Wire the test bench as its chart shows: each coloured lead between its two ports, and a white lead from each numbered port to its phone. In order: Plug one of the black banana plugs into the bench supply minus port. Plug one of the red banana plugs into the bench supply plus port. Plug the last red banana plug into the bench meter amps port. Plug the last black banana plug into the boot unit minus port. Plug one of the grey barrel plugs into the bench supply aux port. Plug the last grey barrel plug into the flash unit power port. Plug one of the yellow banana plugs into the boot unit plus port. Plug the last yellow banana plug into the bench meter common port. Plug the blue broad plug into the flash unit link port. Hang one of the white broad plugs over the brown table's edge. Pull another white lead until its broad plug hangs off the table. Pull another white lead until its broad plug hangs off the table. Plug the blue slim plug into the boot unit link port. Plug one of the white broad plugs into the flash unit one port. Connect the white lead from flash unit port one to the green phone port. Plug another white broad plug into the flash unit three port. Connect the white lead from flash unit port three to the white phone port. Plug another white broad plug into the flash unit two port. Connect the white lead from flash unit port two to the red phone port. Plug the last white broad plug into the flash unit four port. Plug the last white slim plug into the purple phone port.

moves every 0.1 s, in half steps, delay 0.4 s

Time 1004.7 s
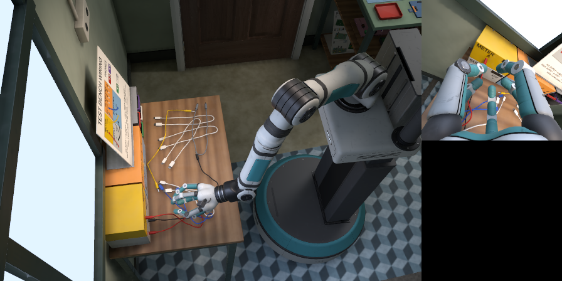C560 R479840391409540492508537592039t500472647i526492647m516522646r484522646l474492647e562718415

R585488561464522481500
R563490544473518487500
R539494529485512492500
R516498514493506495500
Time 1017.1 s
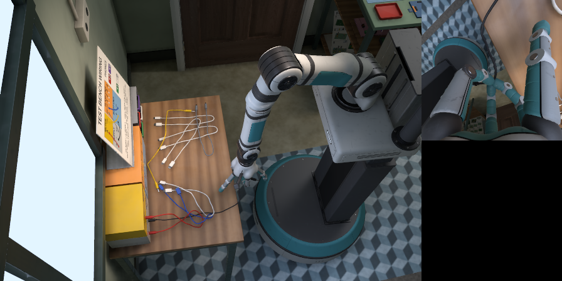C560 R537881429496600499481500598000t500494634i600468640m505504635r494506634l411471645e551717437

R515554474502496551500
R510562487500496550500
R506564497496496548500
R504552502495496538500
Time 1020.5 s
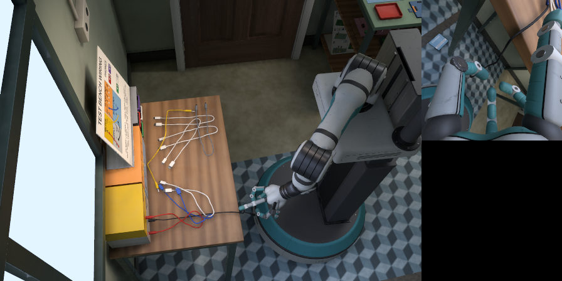C560 R548904409430571492489500599028t500478633i610464632m513518632r487517633l387463629e575762389

hold
hold
hold
hold
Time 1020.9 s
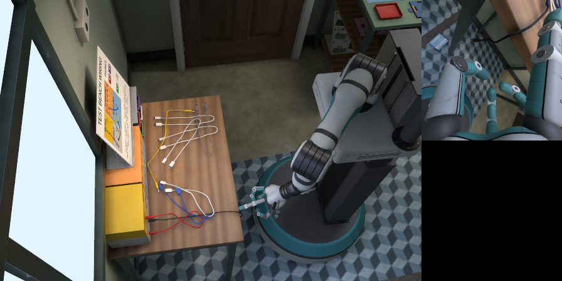C560 R548904409430571492489500599028t500478633i611464631m513518632r487517633l387463629e575762389

hold
hold
hold
hold
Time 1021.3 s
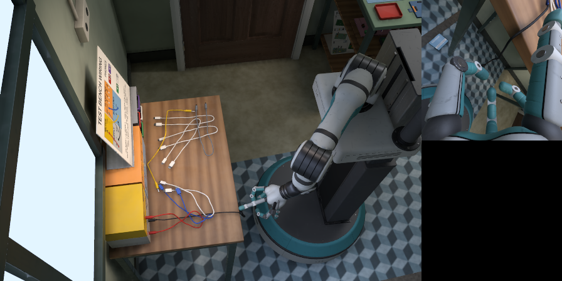C560 R548904409430571492489500599028t500478633i611464631m513518632r487517633l387463629e575762389

hold
hold
hold
hold
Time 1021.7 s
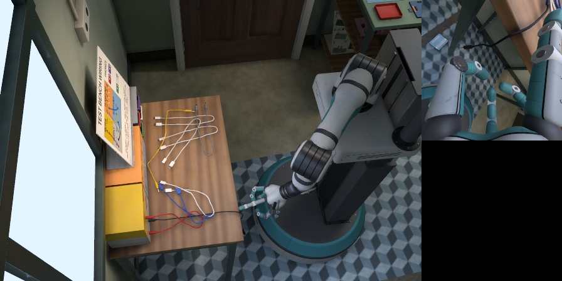C560 R548904409430571492489500599028t500478633i611464631m513518632r487517633l387463629e575762389

hold
hold
hold
hold
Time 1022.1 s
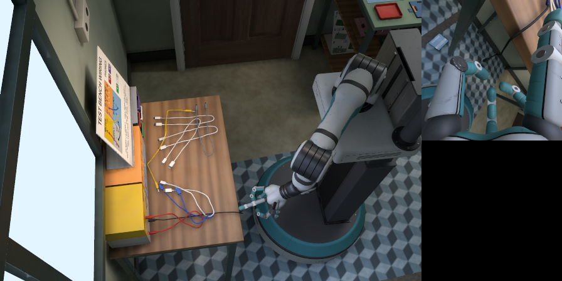C560 R548904409430571492489500599028t500478633i611464631m513518632r487517633l387463629e575762389

hold
hold
hold
hold
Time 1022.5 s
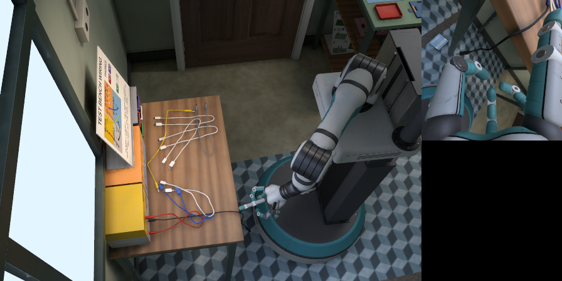C560 R548904409430571492489500599028t500478633i611464631m513518632r487517633l387463629e575762389

hold
hold
hold
hold
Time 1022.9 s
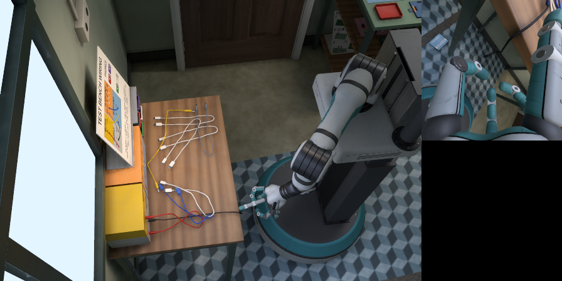C560 R548904409430571492489500599028t500478633i611464631m513518632r487517633l387463629e575762389

hold
hold
hold
hold
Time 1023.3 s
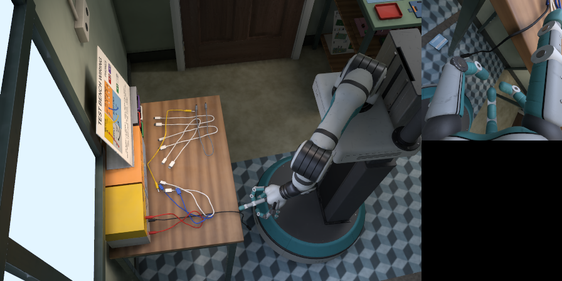C560 R548904409430571492489500599028t500478633i611464631m513518632r487517633l387463629e575762389

hold
hold
hold
hold
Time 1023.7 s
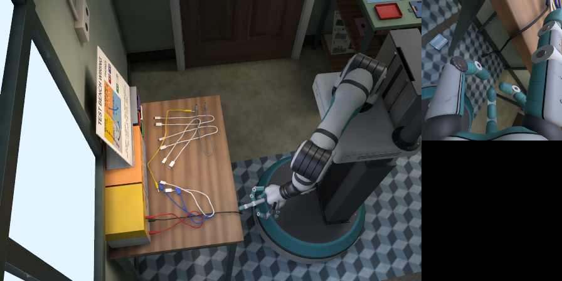C560 R548904409430571492489500599028t500478633i611464631m513518632r487517633l387463629e575762389

hold
hold
hold
hold
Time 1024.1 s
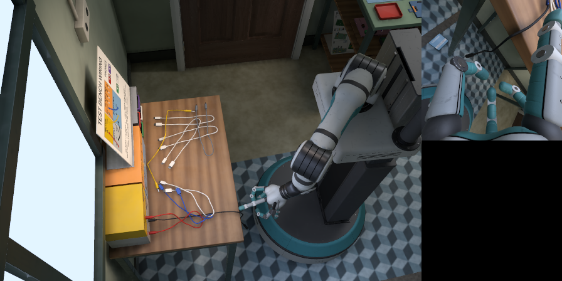C560 R548904409430571492489500599028t500478633i611464631m513518632r487517633l387463629e575762389

hold
hold
hold
hold
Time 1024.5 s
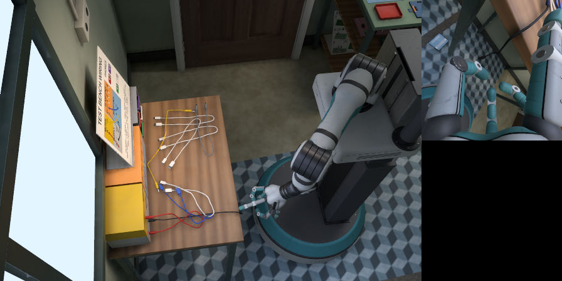C560 R548904409430571492489500599028t500478633i611464631m513518632r487517633l387463629e575762389

hold
hold
hold
hold
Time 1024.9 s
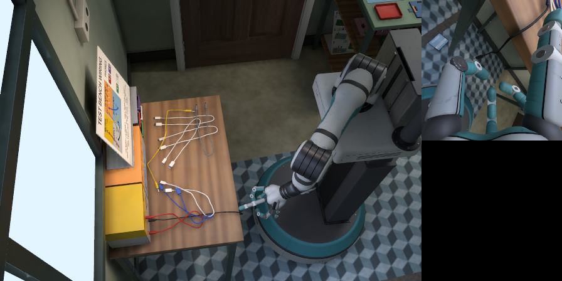C560 R548904409430571492489500599028t500478633i611464631m513518632r487517633l387463629e575762389

hold
hold
hold
hold
